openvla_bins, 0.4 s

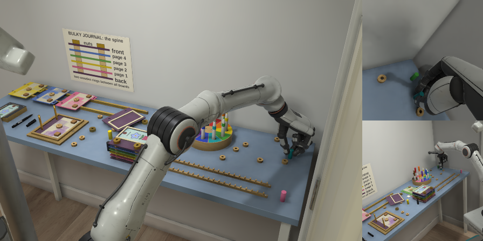R 402 107 1313, 1 86 51, 99 -7 9, 5, tips 21 53 177, 33 79 178, 9 79 178, -14 57 86, -30 57 78. Base. Camera 811, 0 -86 -52

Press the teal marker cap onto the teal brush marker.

123 119 124 128 123 125 0 128 128 128 128 128 128 128 128 128 128 129 125 128 129 126 128 128 128
